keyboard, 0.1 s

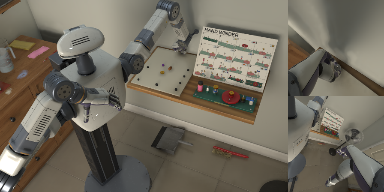R -219 728 678, -1 100 0, 83 0 56, 96, tips 15 -12 123, 21 106 124, 4 106 125, -13 107 122, -28 104 102. L 159 1162 1591, 22 97 14, 54 0 -84, 8, tips 16 -31 123, 16 -63 124, 7 -44 63, -10 -41 57, -21 -41 52. Base. Camera 1186, -6 70 71, 100 9 0

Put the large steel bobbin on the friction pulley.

L> x8 thumb 0 -1 0 little 0 -1 -1
